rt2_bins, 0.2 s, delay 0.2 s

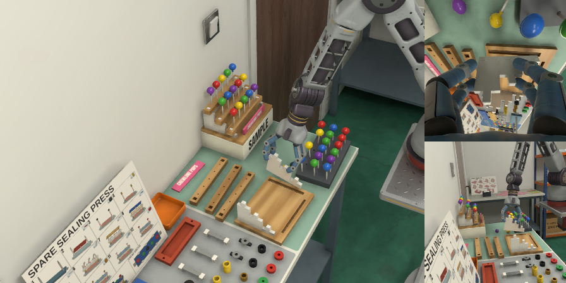R 672 213 106, 19 29 -94, -98 6 -18, 55, tips 19 -36 146, 18 35 147, -18 39 147, -18 -39 147. Base. Camera 158 1352 1350, 41 -61 -68, -86 -51 -7

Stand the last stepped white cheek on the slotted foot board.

0 128 128 118 131 139 129 144 128 128 128 128 128 128 128 127 128 128 129 128 128 128 128
